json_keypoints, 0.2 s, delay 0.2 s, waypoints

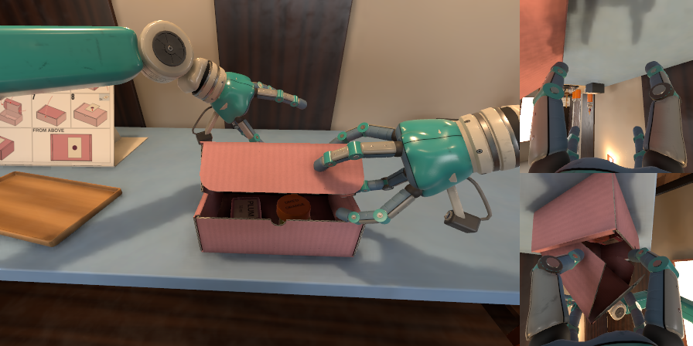R 421 -100 964, 37 76 -53, -42 65 63, 84, tips 0 -48 123, 47 0 123, 0 49 123, -49 0 123. L 598 -10 983, 38 -73 -56, 45 68 -58, 126, tips 0 73 123, 72 0 123, 0 -72 123, -73 0 123. Base. Head 2 31. Camera 166 2 1126, 85 2 -52, 3 -100 0
{"right": {"points": [377.0, -191.7, 1028.4, 442.9, -133.8, 931.5, 399.0, -66.7, 997.2], "thumb": [0.0, -48.4, 123.1], "index": [47.3, 0.0, 123.1], "middle": [0.0, 48.6, 123.2], "ring": [-48.9, 0.0, 123.2]}, "left": {"points": [552.1, 77.9, 1050.4, 631.0, 40.1, 940.5, 565.4, -59.6, 1024.8], "thumb": [0.0, 73.0, 122.8], "index": [72.1, 0.0, 123.4], "middle": [0.0, -72.3, 123.3], "ring": [-72.6, 0.0, 123.2]}, "base": [0.0, 0.0, 0.000], "head": [0.026, 0.550]}

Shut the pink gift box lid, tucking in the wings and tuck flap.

{"right": {"points": [376.9, -191.2, 1028.6, 442.1, -132.4, 932.6, 399.7, -67.3, 996.1], "thumb": [0.0, -47.1, 123.2], "index": [46.1, 0.0, 123.1], "middle": [0.0, 46.0, 124.0], "ring": [-48.3, -1.0, 123.2]}, "left": {"points": [546.0, 75.0, 1043.7, 624.9, 37.0, 933.8, 559.4, -62.5, 1018.4], "thumb": [0.0, 72.9, 122.8], "index": [72.4, 0.0, 123.2], "middle": [0.0, -72.7, 123.2], "ring": [-73.1, 0.0, 123.4]}, "base": [-0.2, 0.0, 0.000], "head": [0.029, 0.547]}
